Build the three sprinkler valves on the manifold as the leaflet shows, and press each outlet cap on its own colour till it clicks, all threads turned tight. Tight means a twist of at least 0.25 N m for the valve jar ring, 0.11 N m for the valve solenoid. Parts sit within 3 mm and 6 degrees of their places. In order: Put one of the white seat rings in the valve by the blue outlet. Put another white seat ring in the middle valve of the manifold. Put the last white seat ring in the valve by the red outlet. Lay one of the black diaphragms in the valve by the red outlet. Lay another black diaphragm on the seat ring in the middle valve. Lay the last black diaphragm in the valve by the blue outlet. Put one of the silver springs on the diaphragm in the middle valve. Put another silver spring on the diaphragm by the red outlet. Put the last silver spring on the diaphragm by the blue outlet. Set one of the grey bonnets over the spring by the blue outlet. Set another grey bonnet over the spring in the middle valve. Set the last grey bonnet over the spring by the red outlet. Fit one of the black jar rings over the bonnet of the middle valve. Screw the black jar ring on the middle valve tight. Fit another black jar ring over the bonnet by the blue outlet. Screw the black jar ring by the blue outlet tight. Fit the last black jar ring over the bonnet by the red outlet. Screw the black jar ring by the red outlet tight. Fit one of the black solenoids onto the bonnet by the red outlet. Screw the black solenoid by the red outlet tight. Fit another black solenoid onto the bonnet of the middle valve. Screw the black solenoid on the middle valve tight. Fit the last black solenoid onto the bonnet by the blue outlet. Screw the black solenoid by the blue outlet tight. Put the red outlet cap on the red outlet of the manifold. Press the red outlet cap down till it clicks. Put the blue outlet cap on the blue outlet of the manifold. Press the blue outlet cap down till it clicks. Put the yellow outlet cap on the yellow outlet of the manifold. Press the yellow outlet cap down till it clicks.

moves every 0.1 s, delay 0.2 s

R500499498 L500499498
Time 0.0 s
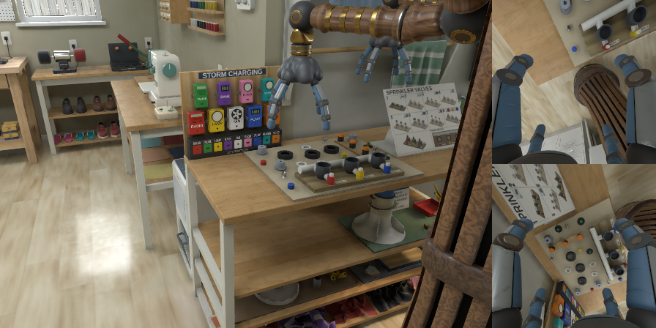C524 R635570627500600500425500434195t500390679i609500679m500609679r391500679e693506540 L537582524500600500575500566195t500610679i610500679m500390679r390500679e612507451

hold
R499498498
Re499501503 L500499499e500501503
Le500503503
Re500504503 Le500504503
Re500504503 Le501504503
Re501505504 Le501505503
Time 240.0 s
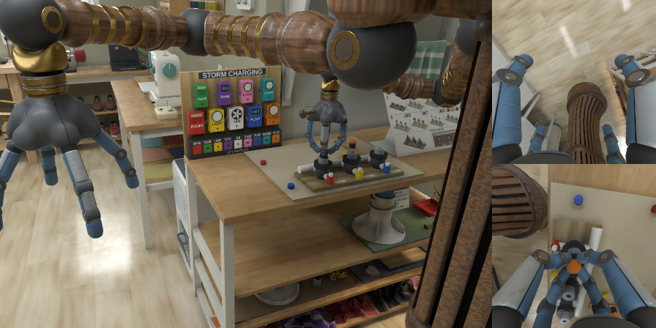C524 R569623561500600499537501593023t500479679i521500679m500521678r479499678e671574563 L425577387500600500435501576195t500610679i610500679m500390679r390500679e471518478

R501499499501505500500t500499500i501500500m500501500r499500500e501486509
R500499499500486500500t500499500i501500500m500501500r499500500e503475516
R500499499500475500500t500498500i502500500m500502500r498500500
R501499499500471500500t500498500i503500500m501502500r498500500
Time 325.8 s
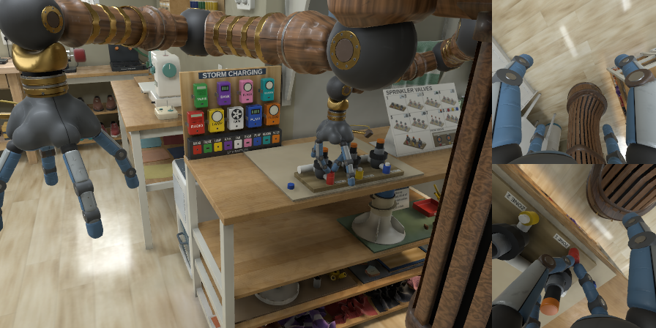C524 R574636548500600500406500466005t500488679i625500672m500512679r374500672e671544577 L425577387500600500435501576195t500610679i610500679m500390679r390500679e471518478

R501489499t500496501m500506501
R499488499500502500500t500494500i503500497m500507501
R496488499500504500500t500493500i505500496m500507500
R488485500500505500500
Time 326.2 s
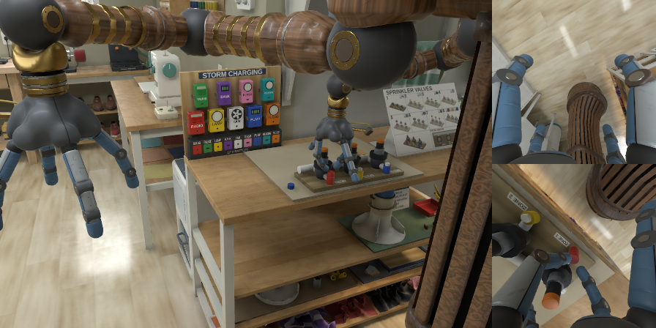C524 R573634548500600500406500466021t500479679i643500660m500520678r356500659e671542577 L425577387500600500435501576195t500610679i610500679m500390679r390500679e471518478

R480482499500506500500
R468482499500507500500i501500499
R458485499500507500500
R454495499501507500500
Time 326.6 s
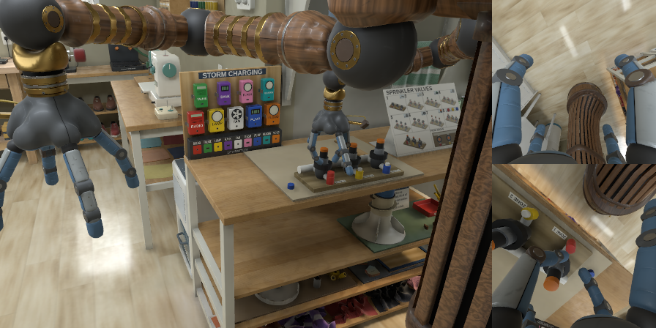C524 R568627548500600500404500474035t500472679i646500657m500527678r355500658e667541579 L425577387500600499435501576195t500610679i610500679m500390679r390500679e471518478

R455506498501507500500e451509505
R461520498500507501500e459515500
R470531499500507501500
R482533499501507501500
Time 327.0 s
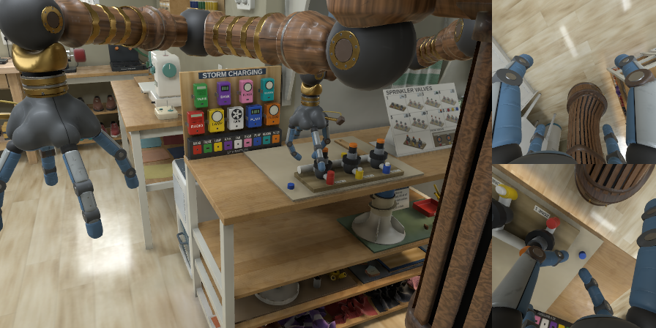C524 R549624548501600500401501485035t500472679i646500657m500527679r354500658e646544582 L425577387500600499435501576195t500610679i610500679m500390679r390500679e471518478

R492529499501506501500
R498522499500506501500
R500515500500505501500
R501509500501503501500
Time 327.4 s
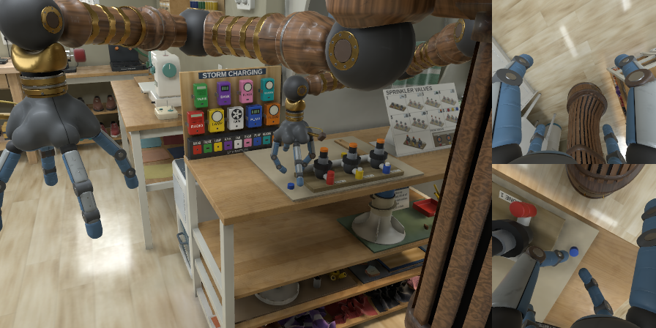C524 R539638547501600500400501495035t500472679i646500657m500527679r354500658e636553580 L425577387500600500435501576195t500610679i610500679m500390679r390500679e471518478

R501504500501502501500
R501501499500501500500
hold
hold
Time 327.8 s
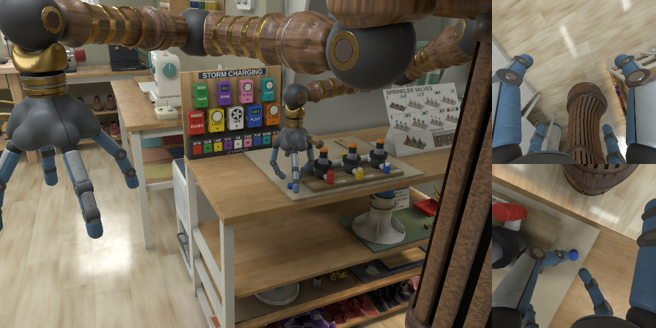C524 R539643548500600500400500501035t500472679i646500657m500527679r354500658e637556579 L425577387500600500435501576195t500610679i610500679m500390679r390500679e471518478

hold
hold
R502506499
R502513499
R501517499e498506498
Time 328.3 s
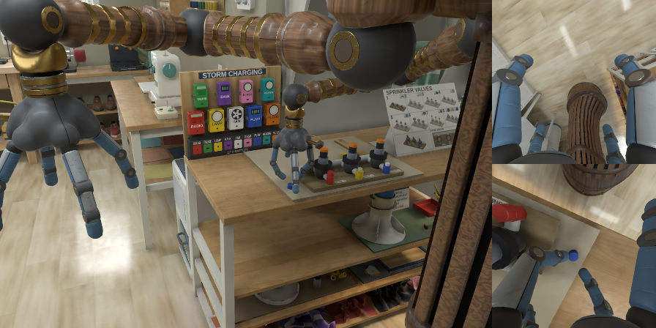C524 R539643547500600500400500501035t500472679i646500657m500527679r354500658e637556578 L425577387500600500435501576195t500610679i610500679m500390679r390500679e471518478

R501517500t500503500m500498500
R501512499t500505500m500496500
R501506499m500496500
R501503500t500505500m500495500
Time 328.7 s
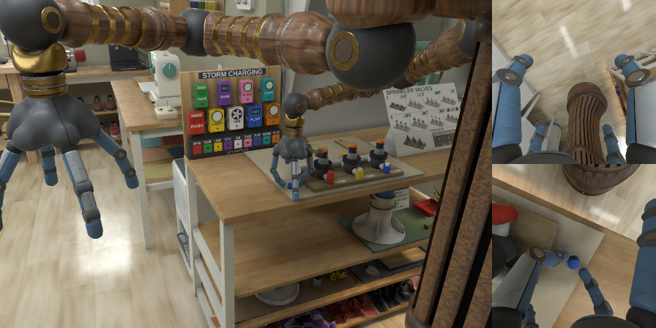C524 R539651547501600500400501501033t500474679i646500657m500527679r354500658e636559577 L425577387500600500435501576195t500610679i610500679m500390679r390500679e471518478

Rt500505500m500496500
Rt500505500m500495500
Rt500505500m500494500
Rt500501499m500498499
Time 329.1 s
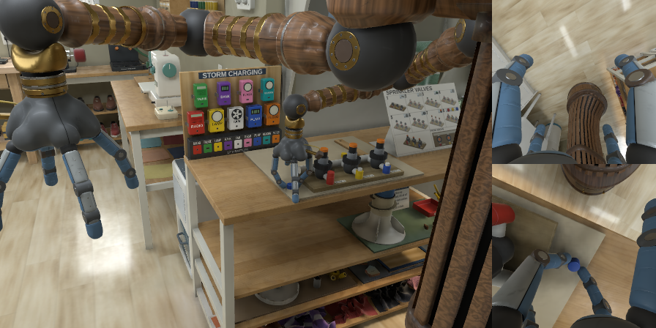C524 R539651547500600500400500501024t500480679i646500657m500523679r354500658e637560577 L425577386500600500435501576195t500610679i610500679m500390679r390500679e471518478

Rt500504497i497500502m500494496r501500501
R502502499t500507496i494500505m500489494r505500504
R502498499t500508496i492500506m499487493r509500508
R502492499i492500506r508500507
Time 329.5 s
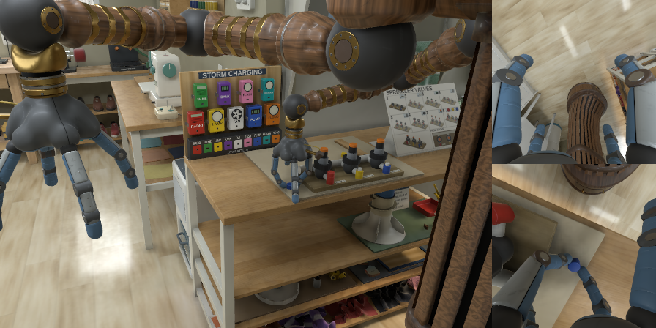C524 R539651547500600500400500501021t500482678i644500659m500522679r355500658e637560577 L425577386501600500435501576195t500610679i610500679m500390679r390500679e471518478

R505486500500499500500i492500506r508500506
R510481499500498500500t500506497i492500506m500491496r508500506
R517475499500497500500t500503498i492500505m501495498
R524470499500496500500i492500505r499500499e520480506
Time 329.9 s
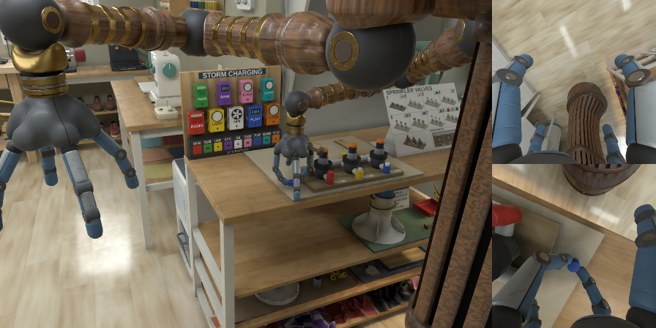C524 R540647547500600500400500500020t500482678i635500666m500521678r367500668e638559578 L425577387501600500435501576195t500610679i610500679m500390679r390500679e471518478

R533467500500495500500i493500504r496500497e529477505
R541467502500495499500t500504498m500493497e538476503
R546471504500496499500t500505497i495500503m500492496r497500498e543478499
R548476504499496500500t500506497i494500503m500491496r499500499e548478495
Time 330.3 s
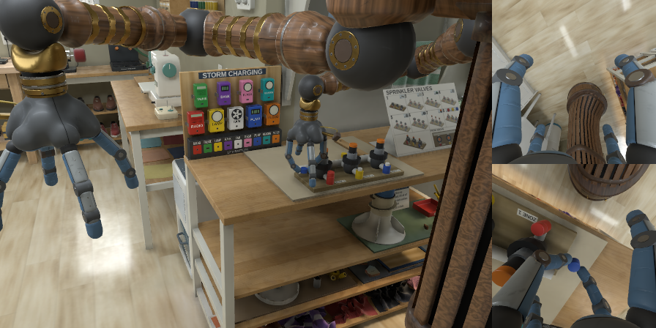C524 R550636547500600501400500494021t500481678i627500671m500522679r370500671e648551580 L425577387501600500435501576195t500610679i610500679m500390679r390500679e471518478

R551482506499496500500t500507497i494500503m500490495
R553487508499496499500i494500503m500489494r501500500
R553493509500496499500t500507496r499500499
R553497510500495499500
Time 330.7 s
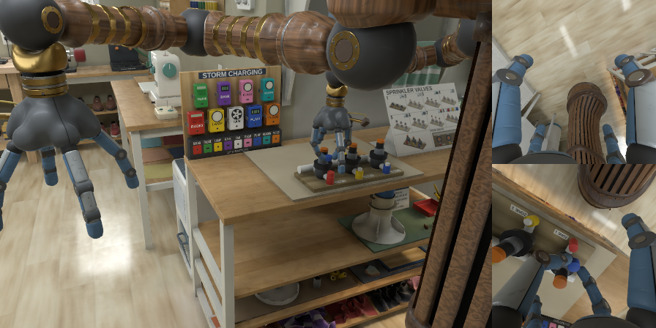C524 R571625550499600501401499488020t500482678i620500675m500521678r372500671e671541577 L425577387501600500435501576195t500610679i610500679m500390679r390500679e471518478

R553500511500495499500i498500501m500490495r496500497e552481474
R553503511500496499500e550480471
R552507513500496499500e545483469
R551509514500496499500e542485467
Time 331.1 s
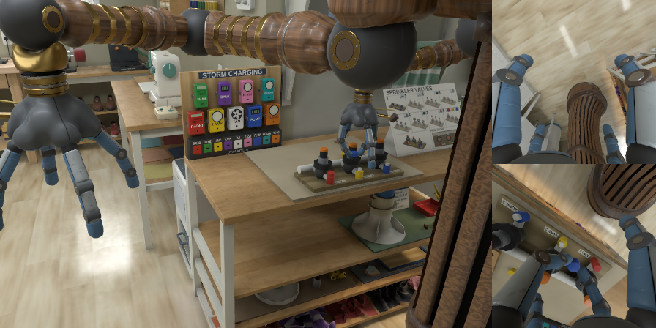C524 R598623555499600501402500480020t500482678i616500677m500521678r376500674e697533567 L425577387500600500435501576195t500610679i610500679m500390679r390500679e471518478

R550512515500496500500e536485467
R547513516500496500500e531487469
R539513516500496499500
R529511515500496499500
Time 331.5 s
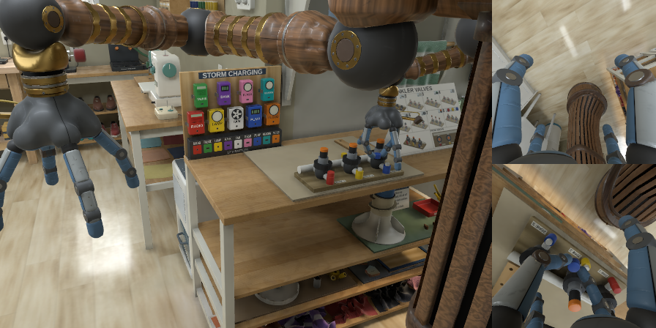C524 R621629562499600500404500473020t500482678i616500677m500521678r377500675e717525551 L425577387500600500435501576195t500610679i610500679m500390679r390500679e471518478

R518507513501496499500
R509504511501497500500
R503502506500498500500
R500500503
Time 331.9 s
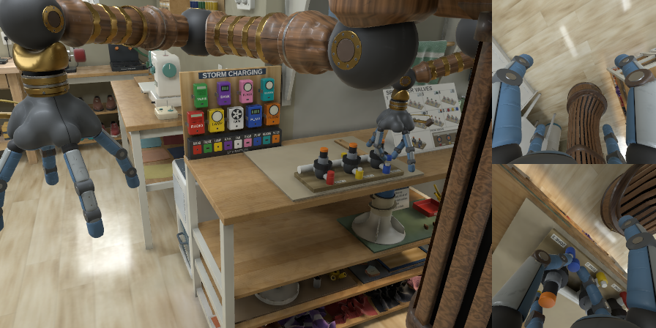C524 R631633569500600500405500468020t500482678i616500677m500521678r377500675e724522543 L425577387500600500435501576195t500610679i610500679m500390679r390500679e471518478

hold
hold
hold
hold
hold
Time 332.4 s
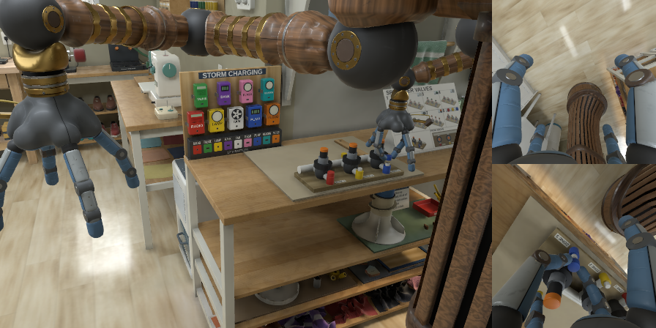C524 R632634571500600500406500466020t500482678i616500677m500521678r377500675e724522543 L425577387500600499435501576195t500610679i610500679m500390679r390500679e471518478

hold
hold
R499499498
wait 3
R500505499
R500511499
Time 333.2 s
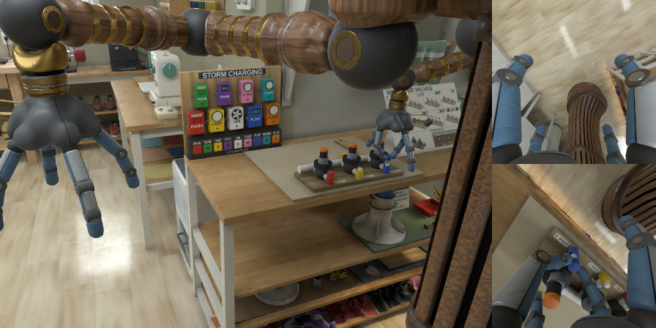C524 R632634571500600500406500466020t500482678i616500677m500521678r377500675e724522543 L425577387500600499435501576195t500610679i610500679m500390679r390500679e471518478

R499511498
R499508499
R500506499
R500505498
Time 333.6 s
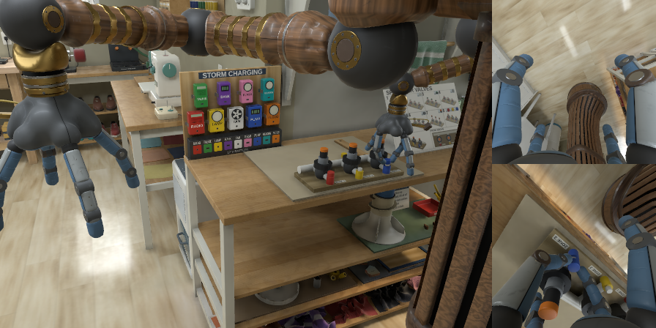C524 R632638571500600500406500466019t500482678i616500677m500521678r377500675e724525544 L425577387500600499435501576195t500610679i610500679m500390679r390500679e471518478

hold
hold
R499499499
Rm498491496
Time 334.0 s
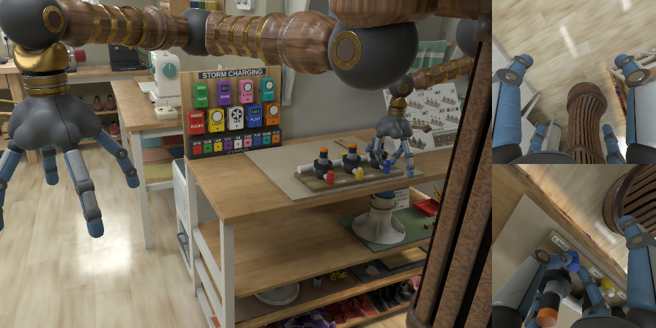C524 R632639571500600500406500466020t500481678i616500677m501520678r377500675e723527544 L425577387500600499435501576195t500610679i610500679m500390679r390500679e471518478

Rt500506497m498493497r493500496
Rt500502499m499498499r498500499
Rt500499500m500501500r501500500
Rt500499500r502500501
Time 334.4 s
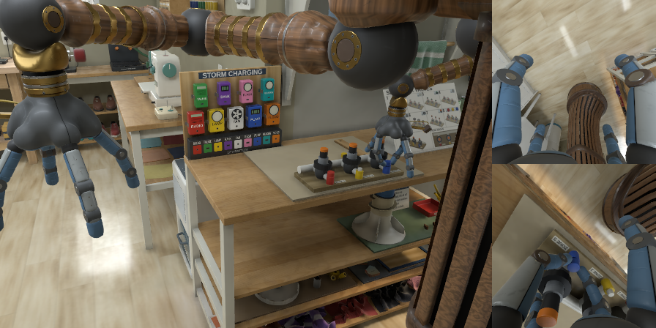C524 R632639571500600500406500466020t500481678i616500677m501520678r375500674e723527544 L425577387500600499435501576195t500610679i610500679m500390679r390500679e471518478

Rt500499500m500502500
Rt500498499m500503500r503500502
Rt500497499i505500497m500503500r498500499
Rt500497499r496500498
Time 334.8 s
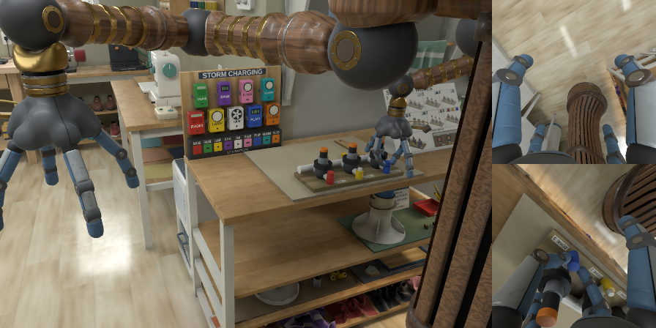C524 R632640571500600500406500466024t500478679i616500677m501522678r377500675e723527544 L425577387500600499435501576195t500610679i610500679m500390679r390500679e471518478

R500498498t500498500i509500495r492500495
R500493499i516500491m500502501r490500493
R499487499t500501501i525500483m499499501r480500484
R499487498t500503501i520500486m499497501
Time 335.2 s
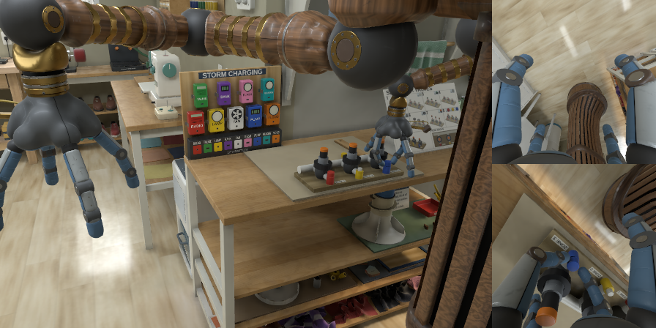C524 R632639571500600500406500466030t500475678i623500673m501524678r373500672e723527544 L425577387500600499435501576195t500610679i610500679m500390679r390500679e471518478

R499489499t500504500m499495500
Rt500505500m500495500
Rt500505500m500495500
R500503498t500504500m500495500
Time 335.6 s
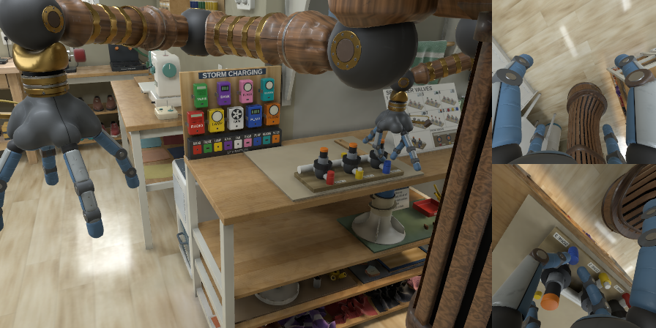C524 R631634571500600500406500466025t500478679i645500658m500522679r360500663e724523544 L425577387500600499435501576195t500610679i610500679m500390679r390500679e471518478

R500506498t500505500m500494500r495500495
R500507499t500505500m500494500
R500507499t500505500m500494499
R499509498t500504500m500499499
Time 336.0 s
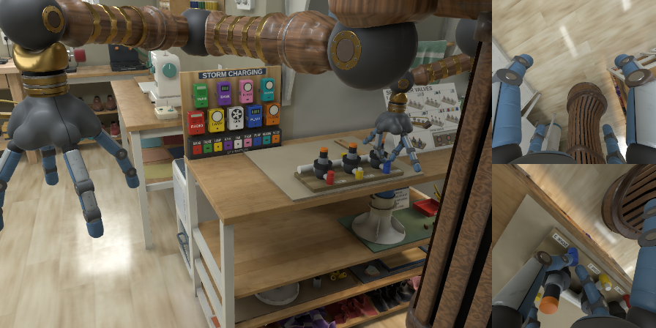C524 R631636571500600500406500466014t500483679i646500658m500517679r359500662e724524544 L425577387500600499435501576195t500610679i610500679m500390679r390500679e471518478

R499513499t500505500
R499515499t500505500
R498516498t500505500
R497517498t500505500m500497499
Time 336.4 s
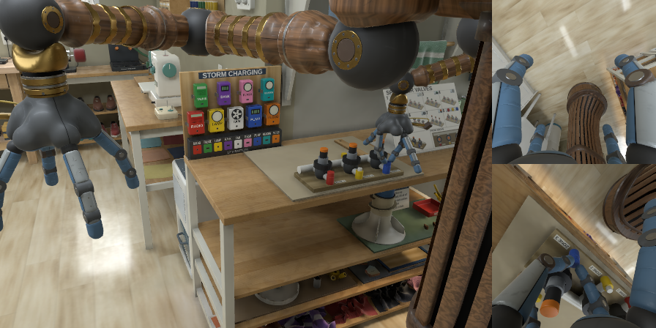C524 R632637571501600501406501466009t500488679i646500658m500517680r359500662e723525544 L425577386500600500435501576195t500610679i610500679m500390679r390500679e471518478

R497516498t500505497m500490495r495500496
R496513497i497500503m500489495r497500497
R496509497i495500504r498500498
R497504498r499500499
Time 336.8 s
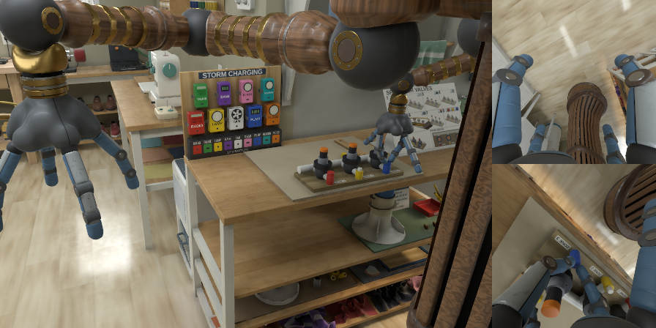C524 R632637571502600501406502466009t500490679i646500658m500518680r358500662e723525544 L425577386500600500435501576195t500610679i610500679m500390679r390500679e471518479

R497501498m500490495r498500498
R498501498i498500502
hold
Rt500508496i497500503m500491495r497500498
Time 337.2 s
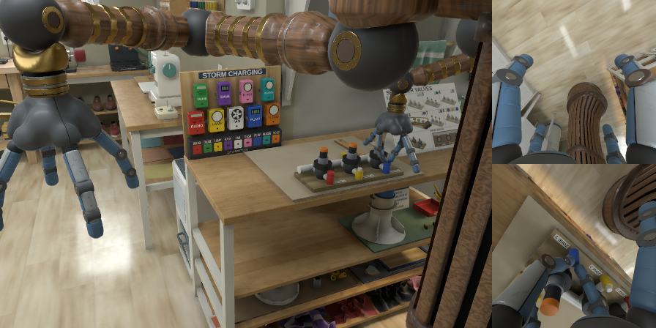C524 R632636571501600500406501466006t500488679i641500662m500514678r361500664e723525544 L425577387500600499435501576195t500610679i610500679m500390679r390500679e471518478

R498502498
Rt500509495i499500500m500490494
R498500498t500505497i502500498m500493496r498500498
R498499498t500497499i505500496m500500499r496500497
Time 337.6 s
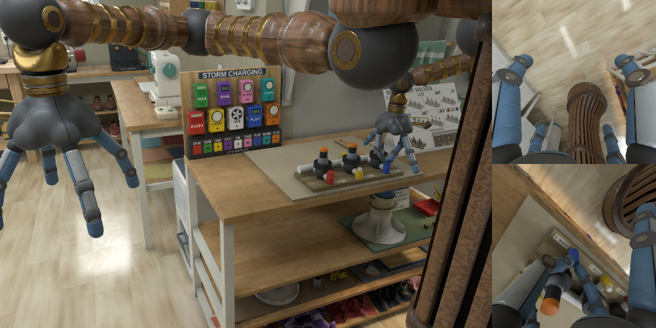C524 R632636571501600500406501466006t500489679i638500664m500514678r360500663e723525544 L425576387500600500435501576195t500610679i610500679m500390679r390500679e471518478

R498498498t500493500i505500496m500505501r495500495
R499496498t500492500i505500496m500507501
R500492499i505500495
R500489499500499500500t500498500i505500495
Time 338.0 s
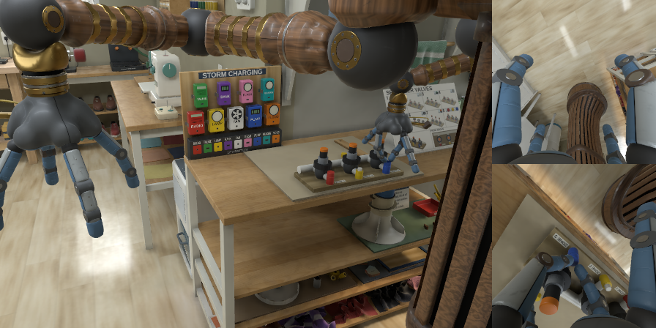C524 R631636571500600500406500466009t500485678i640500663m500514678r357500660e723525544 L425577387500600499435501576195t500610679i610500679m500390679r390500679e471518478

R500488499500496500500t500494500i504500496m500507500
R500486499500493500500t500492500i503500497m500508500
R499478501500490500500i503500497e498477505
R498470503500488500500
